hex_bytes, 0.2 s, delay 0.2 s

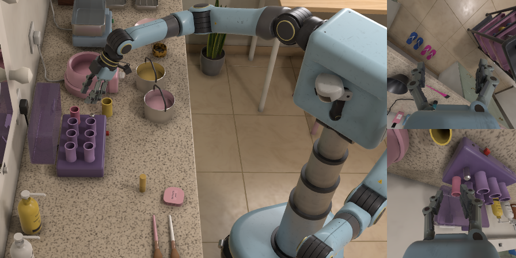R -233 1378 1423, -46 86 -22, 54 7 -84, 39. L 383 1382 718, 0 100 0, 75 0 -66, 104. Camera 2338, 6 73 69, 100 -9 0

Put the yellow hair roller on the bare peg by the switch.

8D18077DA7508976A39F4800800800800800800000
